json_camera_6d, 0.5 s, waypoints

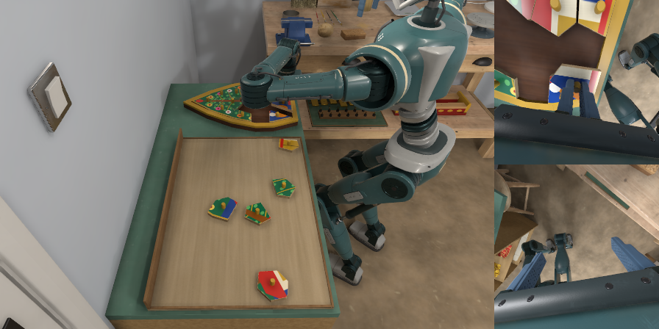R 494 -636 1359, 0 71 71, 69 -51 51, 110. L 138 -245 1268, 0 71 71, 100 5 -4, 11. Base. Camera 801, 0 -71 -71
{"right": {"position": [0.494, -0.636, 1.359], "rotation": [-0.725, -0.487, 0.487, 0.689, -0.513, 0.513], "gripper": 0.110}, "left": {"position": [0.138, -0.245, 1.268], "rotation": [0.067, -0.704, 0.707, 0.998, 0.050, -0.045], "gripper": 0.011}, "base": [0.000, 0.000, 0.000]}

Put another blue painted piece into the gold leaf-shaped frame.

{"right": {"position": [0.494, -0.636, 1.358], "rotation": [-0.725, -0.488, 0.486, 0.689, -0.513, 0.513], "gripper": 0.110}, "left": {"position": [0.138, -0.237, 1.279], "rotation": [0.067, -0.710, 0.701, 0.998, 0.051, -0.044], "gripper": 0.000}, "base": [0.000, 0.000, 0.000]}
